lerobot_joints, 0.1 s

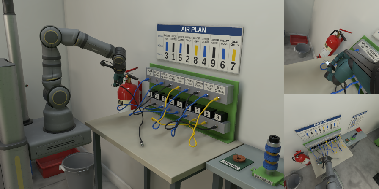R joints 5 -8 -13 122 38 60 -67, 382 8 1057, -19 17 -97, 81 59 -6, 1, tips 17 30 89, 15 48 91, 5 38 52. Torso joints 554. Base. Camera -356 -1190 1426, 58 77 -28, 80 -60 0
{"j1.pos": 5.1, "j2.pos": -8.0, "j3.pos": -12.9, "j4.pos": 122.2, "j5.pos": 38.3, "j6.pos": 60.4, "j7.pos": -66.9, "grip.pos": 1, "thumb_x.pos": 16.8, "thumb_y.pos": 29.7, "thumb_z.pos": 89.3, "index_x.pos": 15.5, "index_y.pos": 48.1, "index_z.pos": 90.6, "middle_x.pos": 5.4, "middle_y.pos": 37.7, "middle_z.pos": 52.5, "t1.pos": 553.8, "forward.pos": 0.0, "left.pos": 0.0, "turn_left.pos": 0.0}

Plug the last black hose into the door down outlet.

{"j1.pos": 5.6, "j2.pos": -8.1, "j3.pos": -11.5, "j4.pos": 115.6, "j5.pos": 38.6, "j6.pos": 61.3, "j7.pos": -50.4, "grip.pos": 0, "thumb_x.pos": 19.2, "thumb_y.pos": 51.9, "thumb_z.pos": 74.4, "index_x.pos": 20.8, "index_y.pos": 27.0, "index_z.pos": 74.6, "middle_x.pos": 5.4, "middle_y.pos": 37.6, "middle_z.pos": 51.7, "t1.pos": 553.8, "forward.pos": 0.0, "left.pos": 0.0, "turn_left.pos": 0.0}
